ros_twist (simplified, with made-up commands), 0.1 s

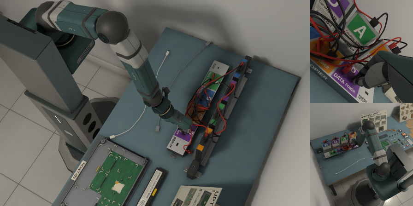R 30 -555 58, -8 -10 -99, 3 -99 10, 0, tips 16 36 126, 16 53 126, 6 45 63. Base. Camera -459 -809 1431, 36 28 -89, 49 -87 -7

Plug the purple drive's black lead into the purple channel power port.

twist: {linear: {x: 0.000, y: -0.002, z: 0.020}, angular: {x: 0.00, y: 0.00, z: 0.00}}
gripper: {position: 0.000}
thumb: {thumb_x: 0.000, thumb_y: 0.000, thumb_z: 0.000}
index: {index_x: 0.000, index_y: 0.000, index_z: 0.000}
middle: {middle_x: 0.000, middle_y: 0.000, middle_z: 0.000}
cmd_vel: {linear: {x: 0.000, y: 0.000}, angular: {z: 0.00}}
